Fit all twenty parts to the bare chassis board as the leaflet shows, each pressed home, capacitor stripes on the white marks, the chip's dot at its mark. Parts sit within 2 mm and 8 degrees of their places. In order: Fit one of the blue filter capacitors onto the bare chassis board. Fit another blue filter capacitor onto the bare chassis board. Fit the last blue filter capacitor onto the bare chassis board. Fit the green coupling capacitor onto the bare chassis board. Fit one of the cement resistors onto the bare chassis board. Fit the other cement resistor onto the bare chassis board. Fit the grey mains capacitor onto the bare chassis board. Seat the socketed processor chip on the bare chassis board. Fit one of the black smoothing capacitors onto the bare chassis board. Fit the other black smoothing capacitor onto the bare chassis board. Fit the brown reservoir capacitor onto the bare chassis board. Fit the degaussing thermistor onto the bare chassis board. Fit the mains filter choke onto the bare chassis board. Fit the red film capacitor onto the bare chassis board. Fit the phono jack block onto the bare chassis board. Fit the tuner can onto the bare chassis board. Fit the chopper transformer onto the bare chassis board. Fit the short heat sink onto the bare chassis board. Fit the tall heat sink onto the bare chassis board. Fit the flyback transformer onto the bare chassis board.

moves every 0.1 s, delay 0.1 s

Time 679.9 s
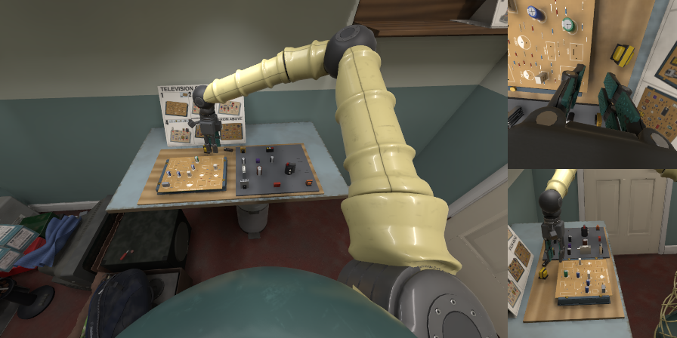C546 R455638420499600500512500599035e558535379

R524508528501504500500e513508501
R515510517501503500500e507508502
R506511507e501506502
R501507502
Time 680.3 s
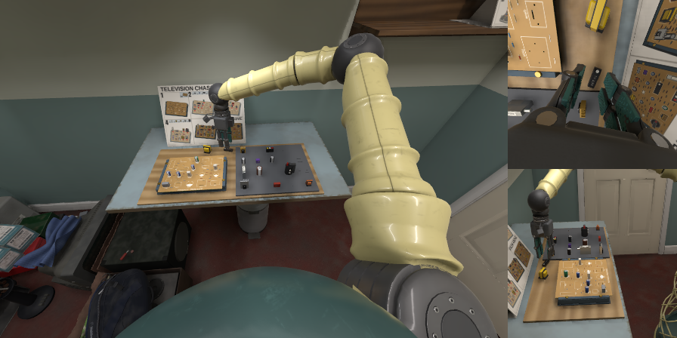C546 R466642432500600500518501598035e564539380

hold
hold
hold
hold
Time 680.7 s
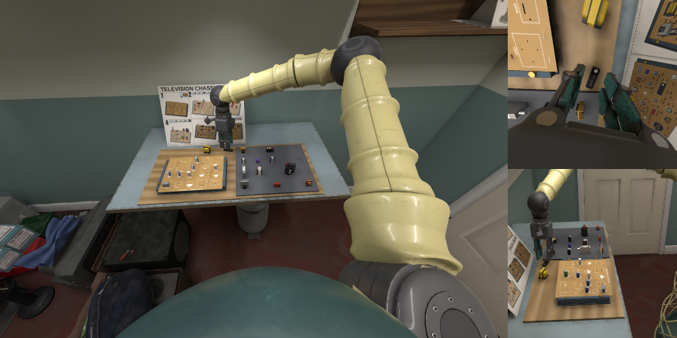C546 R466644433500600500518500598035e564539380

hold
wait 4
R500510501500503500496
R500520502500505500500
R499521501500504500500
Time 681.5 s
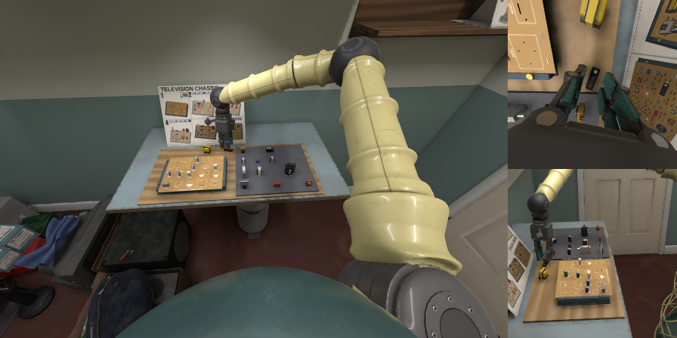C546 R466646433500600500521500598031e563540380

R499514500
R500507499
hold
hold
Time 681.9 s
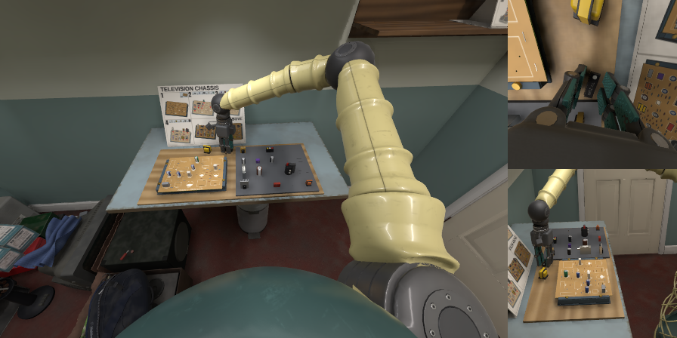C546 R466652433500600500523500597031e561543381

R500499500500500500469
hold
hold
hold
hold
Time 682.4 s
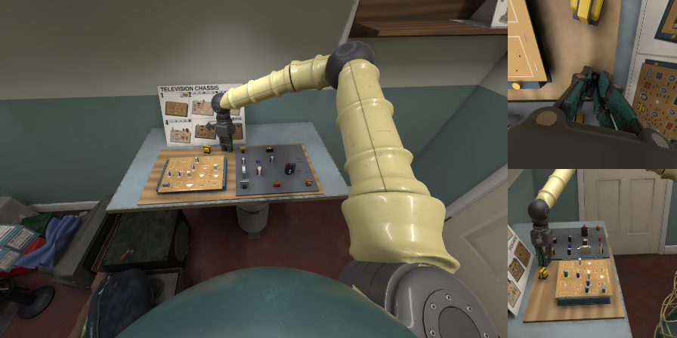C546 R466652433500600500523500597014e561542381

R500499500
R500498500
R500495499
R499492499e503501500
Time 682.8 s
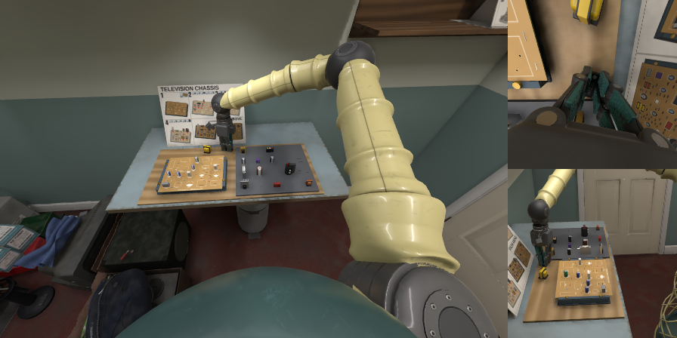C546 R466651433500600500523500597014e562542381

Re502501500
R500498500
hold
hold
R497489497500499500500
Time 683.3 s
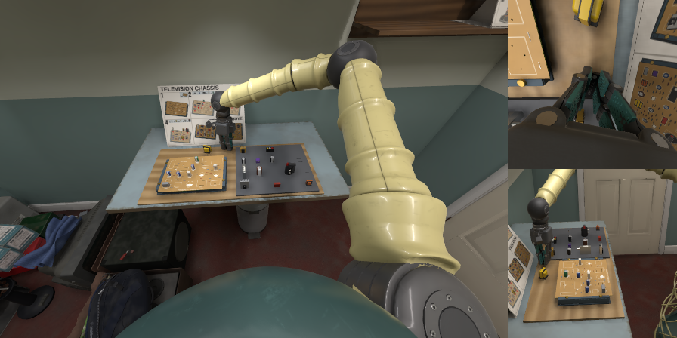C546 R466649433500600500523500597014e562542381

R493479494500498500500
R482474485500496500500
R471476475500494500500e486487497
R464483469500493499500e479491499
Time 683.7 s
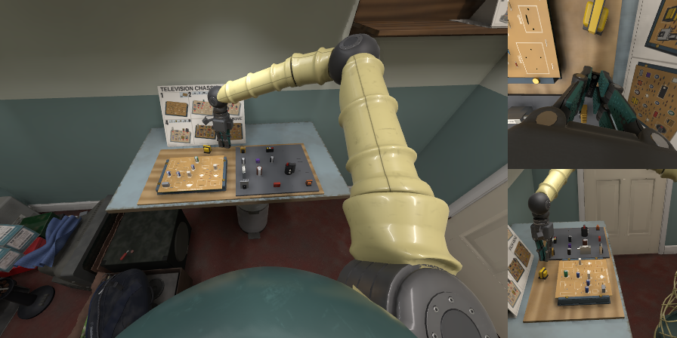C546 R462642430499600500520500598014e561538379

R461489467500493500500e475492499
R460492468500493500500e472492499
R461494467500493500500e471494499
R460494466499493500500e471495498
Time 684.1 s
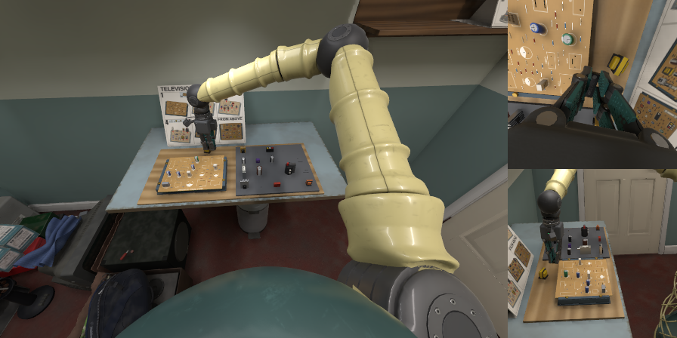C546 R444636415500600500508500600014e548533379

R460494467499493501500e470495497
R461496467500493500500e469496497
R462500468500494500500e468499497
R468510473500495500500e471506499
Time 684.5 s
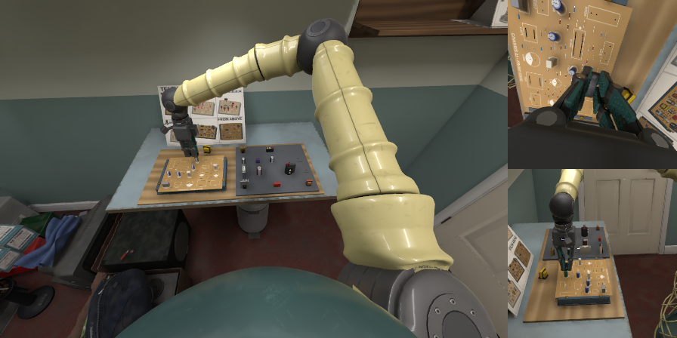C546 R429634403500600500499500600014e537531378

R476519480500495501500e477511501
R487520489
R496515496
R499507499
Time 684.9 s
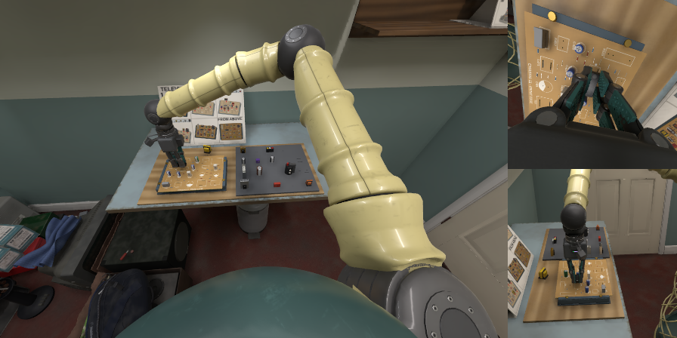C546 R418641394500600500493500600014e527534378

hold
hold
hold
R500500500
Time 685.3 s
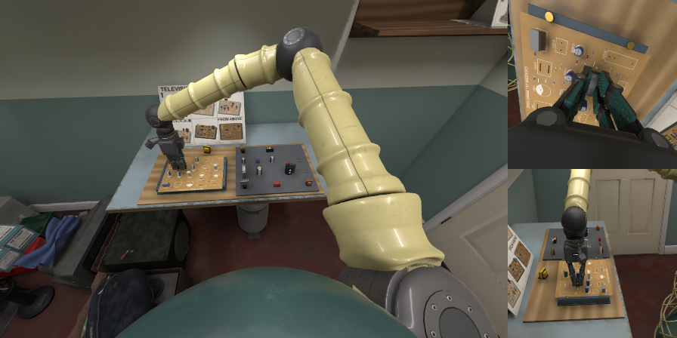C546 R418643394500600500493500600014e527535378

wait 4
R500502500
R500505500
R500506500
R500506500
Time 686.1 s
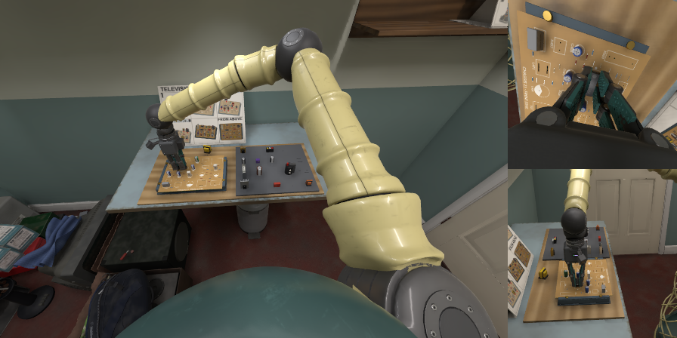C546 R418644394500600500493500600014e526536378

R500507500
R500509500
R500511500
R500512500
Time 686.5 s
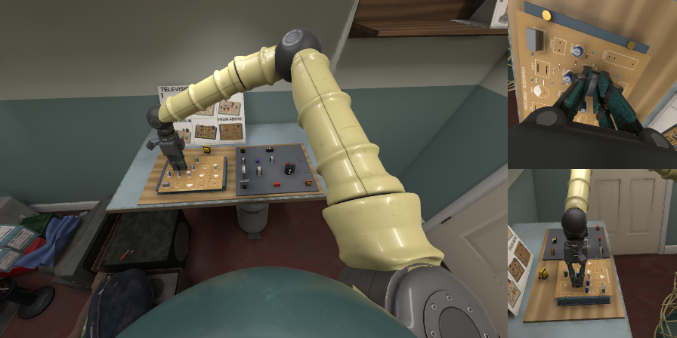C546 R417644395499600500493500600014e526536379

hold
hold
R500506500
R500501500
R500500500
